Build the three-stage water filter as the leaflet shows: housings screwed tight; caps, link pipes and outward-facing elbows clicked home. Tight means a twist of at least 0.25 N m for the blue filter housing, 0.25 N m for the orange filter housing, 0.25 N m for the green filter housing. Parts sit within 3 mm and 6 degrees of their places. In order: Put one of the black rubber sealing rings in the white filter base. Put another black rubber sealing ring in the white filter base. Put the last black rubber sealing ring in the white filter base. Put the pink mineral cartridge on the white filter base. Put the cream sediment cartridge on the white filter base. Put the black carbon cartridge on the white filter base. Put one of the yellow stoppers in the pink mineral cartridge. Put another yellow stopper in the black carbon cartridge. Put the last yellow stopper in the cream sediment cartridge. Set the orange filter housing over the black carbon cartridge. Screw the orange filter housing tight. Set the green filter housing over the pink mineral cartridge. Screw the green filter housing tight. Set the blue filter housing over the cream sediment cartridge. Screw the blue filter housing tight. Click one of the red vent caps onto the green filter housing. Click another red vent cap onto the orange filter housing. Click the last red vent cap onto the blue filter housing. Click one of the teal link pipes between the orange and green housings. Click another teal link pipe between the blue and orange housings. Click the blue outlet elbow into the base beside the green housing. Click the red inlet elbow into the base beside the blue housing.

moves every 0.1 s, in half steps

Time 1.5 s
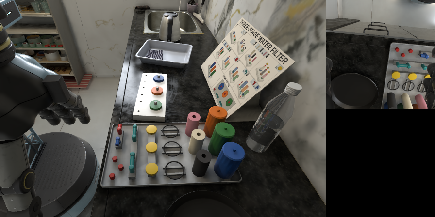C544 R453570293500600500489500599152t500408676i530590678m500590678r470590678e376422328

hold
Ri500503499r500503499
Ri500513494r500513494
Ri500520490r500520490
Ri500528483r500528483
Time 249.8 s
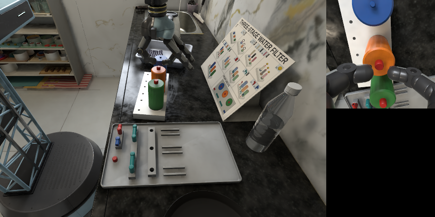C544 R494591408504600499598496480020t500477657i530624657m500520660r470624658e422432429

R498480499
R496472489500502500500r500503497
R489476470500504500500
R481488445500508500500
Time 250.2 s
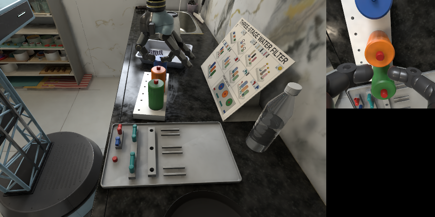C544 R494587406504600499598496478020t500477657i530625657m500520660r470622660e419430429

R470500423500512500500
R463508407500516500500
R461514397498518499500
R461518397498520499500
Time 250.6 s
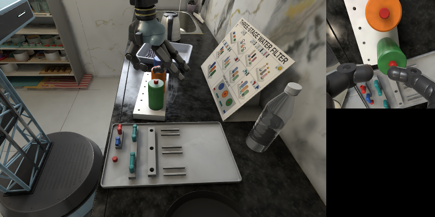C544 R486589386505600498594495467020t500477657i530625657m500520660r470622659e420427420

R461524400498522499500e518502450
R461528400498524499500e522506451
R462532401498524499500e526510446
R461536403498526499500e529512441
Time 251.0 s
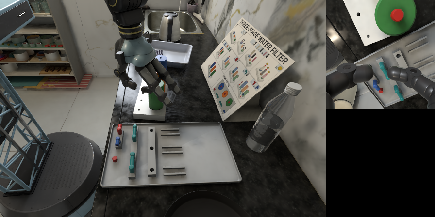C544 R479594369505600497589494454020t500477657i530625657m500520660r470622659e424428409

R464540405498526499500e530516436
R463544407498524499500e530520429
R464548408498524499500e530524423
R464552408500522497500e529528418
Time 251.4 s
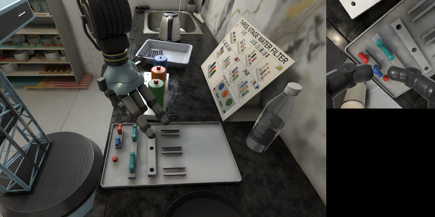C544 R472602350505600496579493439020t500477657i530624657m500520660r470622659e430432395

R463554410497522497500e527530411
R465556414497520497500e524532405
R468558419498516499500
R474554431498512499500
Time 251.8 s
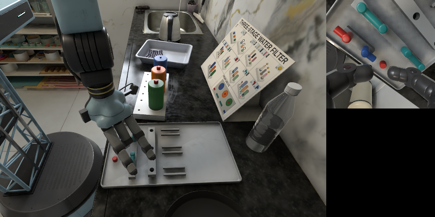C544 R465614333506600494570492429020t500477657i530624657m500520660r470622659e435439376

R483546452498510499500
R489530475
hold
R498502499
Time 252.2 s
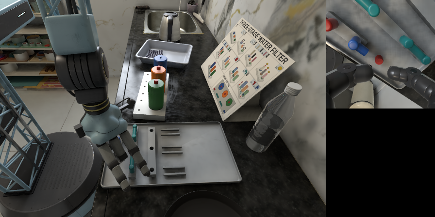C544 R462621326506600493567491426020t500477657i530624657m500520660r470622659e437443366

hold
hold
R500516500
R499534502
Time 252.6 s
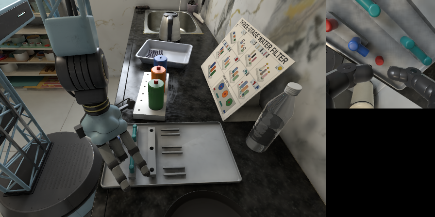C544 R462622326506600493567491426020t500477657i530624657m500520660r470622659e437444365

R500542500
R502534501
R500518500
hold
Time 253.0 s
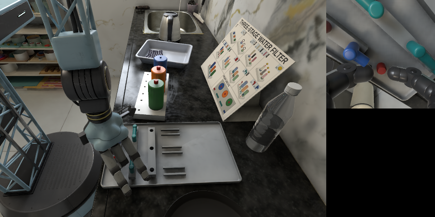C544 R462628326506600493567491426020t500477657i530624657m500520660r470622659e439448359

hold
R500502500
Rt500500501
Rt500503501m500496500r500502498
Rt500505501m500495500
Rm500495500
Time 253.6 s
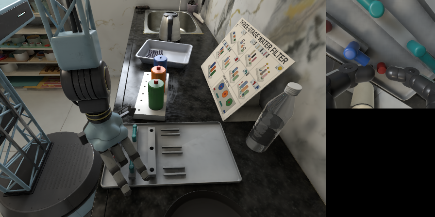C544 R462628326506600494567491426015t500479658i530624657m500518660r470622660e439448359

Rt500504500m500495500r500503497
Rt500504500m500495500
Rt500504500m500495500
Rt500500499m500498499
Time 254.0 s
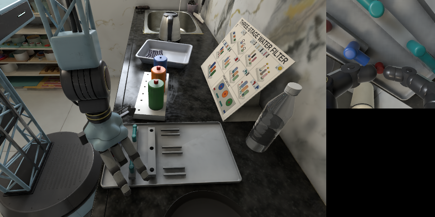C544 R462628326506600493567491426009t500482659i530624657m500514661r470621660e439448359

R501502498500502500500t500501498i500498502m500496497r500501499
R500492500t500502498i500493506m500495497r500497502
R502470501500500500500t500503498i500491508m500495497r500494504
R502444507500494500500i500491507m500495498r500495504
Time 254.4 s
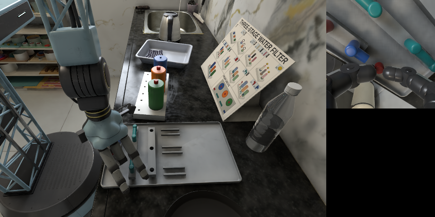C544 R462625326506600494567491426009t500481658i530618663m500513660r470612667e438447361

R504424517500486500500i500493505r500498502
R512416536500478500500
R517416558500472500500e466442588
R524426577500466500500i500503498r500499500
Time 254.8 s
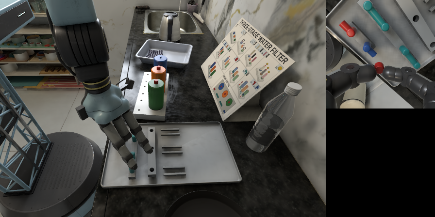C544 R465608335508600495578491438008t500482658i530607671m500513660r470612668e432435374

R528440591499462502500
R530452595499460502500r500497502
R530460598499458502500r500494504
R530464598502456501500
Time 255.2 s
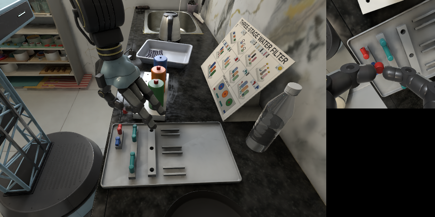C544 R471599354508600496592491462008t500482658i530610669m500513660r470607670e425427390

R530466598502454501500i500501499r500497502
R530468598502452501500
R531470601500452500500e475484552
R531472601500454500500
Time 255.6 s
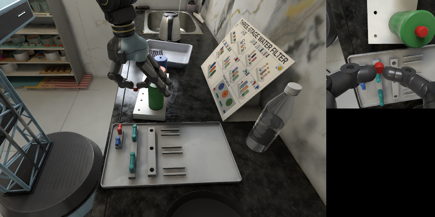C544 R477592374509600499599491495008t500482658i530607671m500513660r470606671e420423400

R534476601500454500500
R534478601500452500500
R532482602500454500500
R533486605502456501500
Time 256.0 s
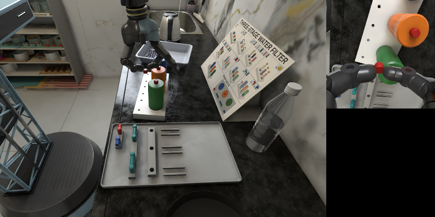C544 R483588394508600502596491527008t500482658i530606671m500513660r470606671e417422409

R533490605502458501500
R535492605501458498500
R534494606501462498500e502512541
R533498605500466500500
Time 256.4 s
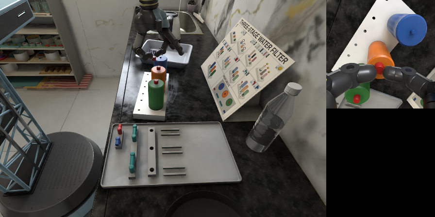C544 R490587413508600504586491550008t500482658i530606671m500513660r470606671e417423416

R532502602500470500500
R526508584501476498500
R518514559503484500500
R510514535501492498500
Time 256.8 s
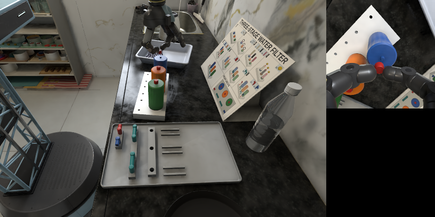C544 R495589431506600505576492565008t500482658i530606671m500513660r470606671e419427423

hold
hold
R498498499
hold
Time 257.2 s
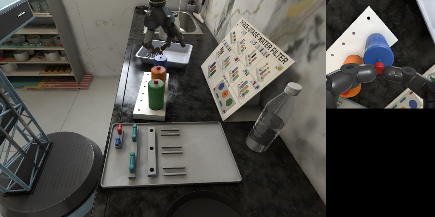C544 R495589432507600505576491565008t500482658i530606671m500513660r470606671e420428424

R500502500
R500512500
R502520501
R502524501
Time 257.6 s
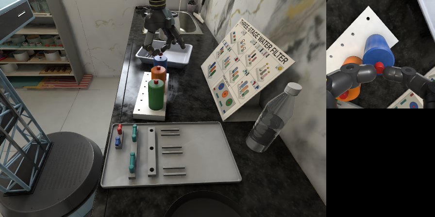C544 R496592432507600506576491565008t500482658i530606671m500513660r470606671e421429424

R502520501
hold
hold
hold
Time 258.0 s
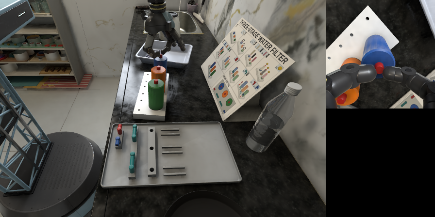C544 R496594432507600506576491565008t500482658i530606671m500513660r470606671e423431424

R498500499
hold
R500502500t500506497i500506496m500491495r500501499
R500506500t500510495m500485491
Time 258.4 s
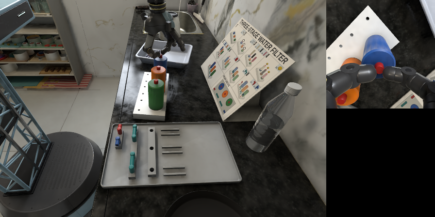C544 R496594432507600506576491565008t500482658i530607671m500513660r470606671e423431424

R500510500t500512494i500504497m500482489r500499500
R500512500i500499500m500481489r500496502
R500514500r500494503
Ri500495503r500494503
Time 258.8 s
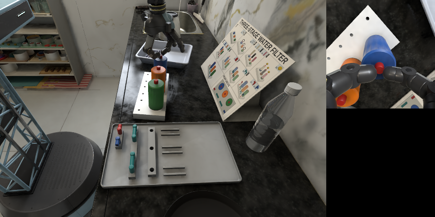C544 R496595432507600506576491565008t500482657i530608670m500513660r470602673e423431424

Ri500493504r500494503
Ri500493504r500495502
Ri500495503r500495502
Rt500510495i500495502m500483490
R499508502t500508496m500486492
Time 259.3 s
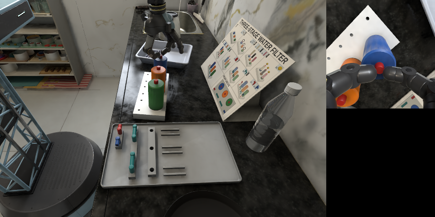C544 R496595432507600506576491565008t500482657i530601674m500513660r470595676e423432424

R499502502t500507497i500497501m500488494
R499498502t500505498i500496502m500490495
R499492502m500492496
Rt500504498i500497501m500493496
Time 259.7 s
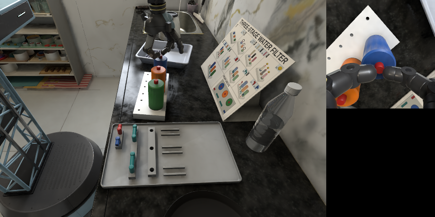C544 R496594432507600506576491565008t500482658i530596676m500513660r470595676e423431424

hold
Rt500503498i500501499m500494496r500501500
Ri500503499m500494497r500502499
Ri500504498m500495497r500504498
R500494500t500501499i500501500m500497498r500501499
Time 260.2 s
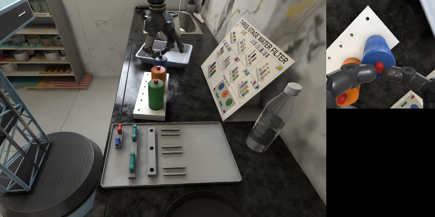C544 R496594432507600506576491565008t500482658i530596676m500513661r470596676e423431424

R500492500t500501500i500498501m500500499r500498501
R500490500t500499500i500497501m500502501
R498490499t500497500i500508496m500506501r500508496
R498492499t500494500i500517491m500508501r500519489
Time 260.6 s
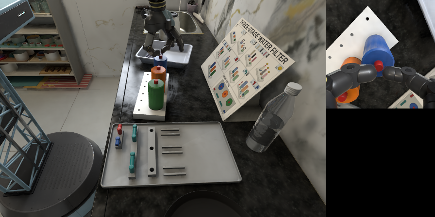C544 R496592432507600506576491565009t500481658i530596675m500514660r470597675e422430424

Rt500496500i500520488r500520488
Ri500516489m500504500r500518488
Ri500513490r500511492
Ri500509493r500508494
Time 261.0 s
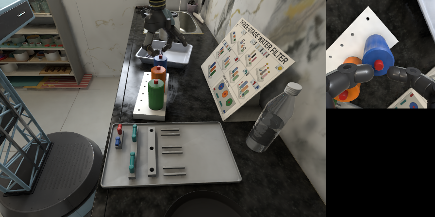C544 R496592432507600506576491565019t500478658i530616664m500520660r470618662e421430424

R500498500i500506495r500505496
R500488500
R500476500
R500472500i500501499
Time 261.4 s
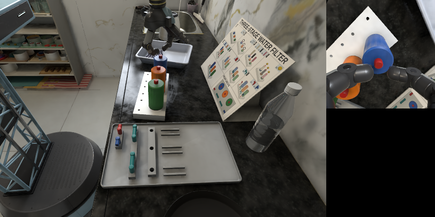C544 R496589432507600506576491565019t500477658i530624658m500520660r470625657e420428424

R500476500
R500486500
hold
hold
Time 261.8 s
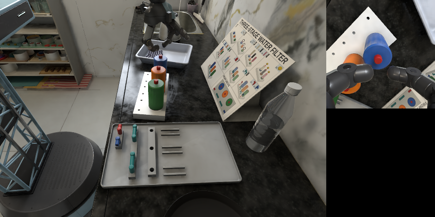C544 R496586432507600506576491565019t500477658i530624657m500520660r470625657e418427424

hold
Rt500498503m500503503
Rt500484514m500517513
Rt500461521m500543520
Rt500444517m500557515
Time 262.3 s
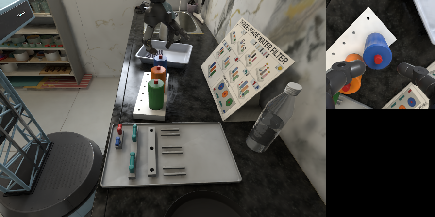C544 R496586432507600506576491565070t500455675i530624657m500548678r470625657e418427424

Rt500448507m500551505
Rt500463498m500532498
Rt500480495m500514497
hold
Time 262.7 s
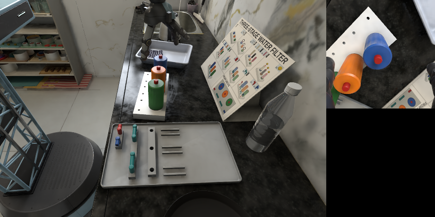C544 R496586432507600506576491565152t500410677i530624657m500590679r470625657e418427424

hold
hold
hold
Re508498506
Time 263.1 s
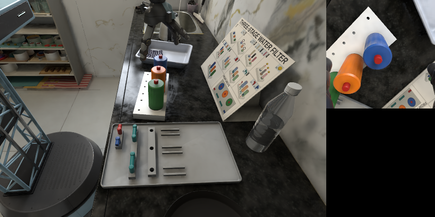C544 R496586432507600506576491565152t500407676i530624657m500590678r470625657e418427424

Re512494507
Re517490504
R501502498e520490501
Re522486502
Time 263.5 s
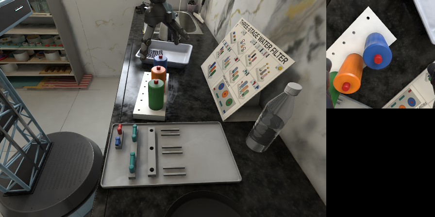C544 R496586432507600506576491565152t500407676i530624657m500590678r470625657e421425425

R500502500e524484502
Re527484502
Re527482502
Re528482500
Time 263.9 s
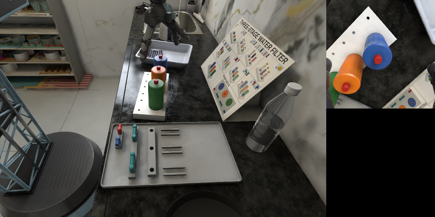C544 R496586432507600505576491565152t500407676i530624657m500590678r470625657e426421425

Re528482500
Re528482500
Re527482499
Re528484497
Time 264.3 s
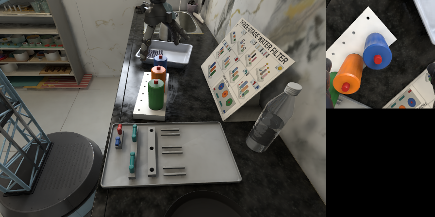C544 R496586432507600505576491565152t500407676i530624657m500590678r470625657e431418425

Re525486498
Re523486498
R500498500e520488498
Re518490497
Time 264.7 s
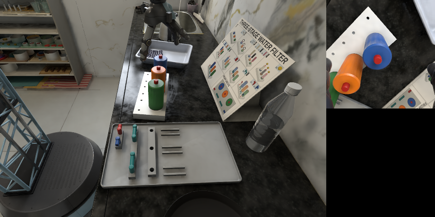C544 R496586432507600506576491565152t500407676i530624657m500590678r470625657e436415425

Re514492496
Re510494498
R500498500
Re504496498
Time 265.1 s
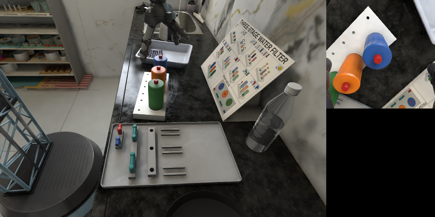C544 R496586432507600506576491565152t500407676i530624657m500590678r470625657e438414425

hold
hold
hold
hold
R493492496500498500500t500502500m500498500
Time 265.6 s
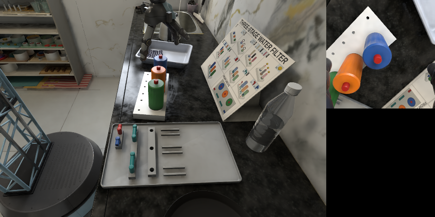C544 R496586432507600506576491565152t500407676i530624657m500590678r470625657e439414425

R485490490500496500500t500506500m500495500
R468490482498494499500t500509500m500492500
R455496473496492499500t500510500m500490500
R443502466496490499500t500511500m500490500
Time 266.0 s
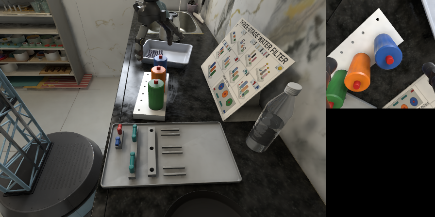C544 R490585429508600505573491568142t500416676i530624657m500581678r470625657e437410422

R434508461497486497500t500510500m500490500
R429514454495484496500t500508500m500489500
R431514451494482495500t500506500m500489500
R437516448494480495500t500506500m500489500
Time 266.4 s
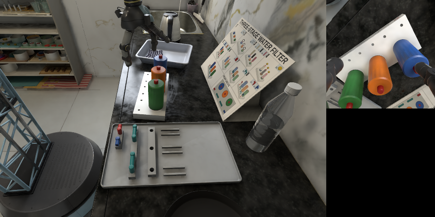C544 R475587419511599502563491577117t500427676i530625657m500567678r470625657e436407415

R444518443494480495500t500506500m500489500
R450522432494480495500t500507500m500489500
R457522430494478495500t500508500m500489500
R463522428494478495500t500509500m500489500
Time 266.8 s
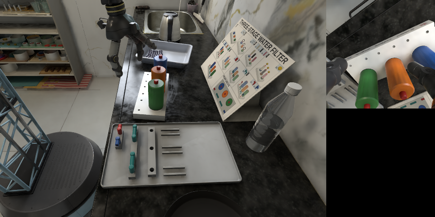C544 R466591406514599500550492586096t500434677i530625657m500553678r470625657e439408404

R468522426495476493500t500509500m500490500
R472522425495476493500t500509500m500495500e520520426
R474524421495476491500t500509500m500496500
R480524421495478491500t500509500
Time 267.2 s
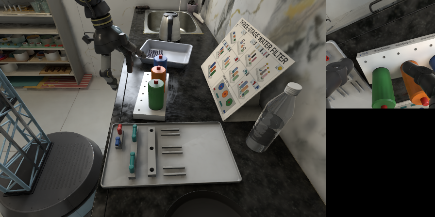C544 R460596391520598500535493593079t500444677i530625657m500546678r470625657e443412390

R483524421496478492500t500509500
R488524420496478492500t500500499m500495499
R494524420496478492500t500510498i500495504m500479496r500497502
R501524420496478492500t500501500i500501500m500501500r500500499
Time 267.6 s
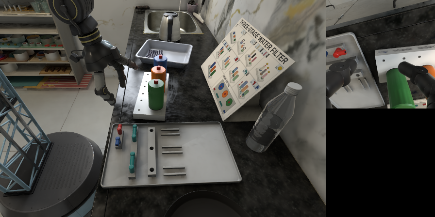C544 R458601375525597501519494598060t500451676i530622659m500535677r470623659e445417374

R511522421496478492500t500502500i500501499m500503501r500501499
R521522421498480493500t500501500m500511501
R531522425498482493500m500505500e490526411
R543520432499482492500m500503500e488524417
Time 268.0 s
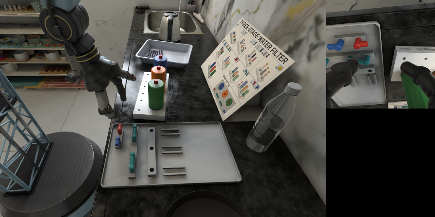C544 R463606360530595504505495600068t500452676i530625657m500544678r470625657e445423358

R551518438501484493500e488524427
R552518447499486494500e491524438
R545520455499490494500e494524448
R531522469500494497500e498526462
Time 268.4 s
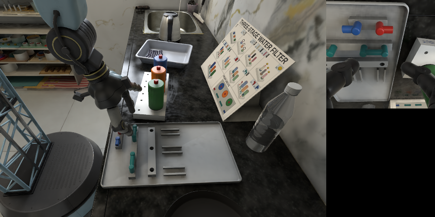C544 R472609351533594506496495600069t500453676i530625657m500545678r470625657e443428345

R519520480500496497500e500522474
R509512492e502514488
Re503506497
hold
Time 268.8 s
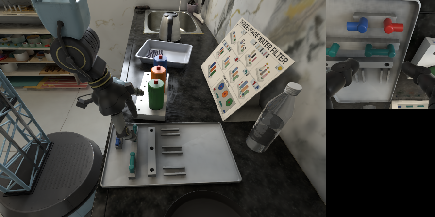C544 R475612348533594507494495600069t500453676i530625657m500545678r470625657e443431342

hold
hold
R498518499
R498536499
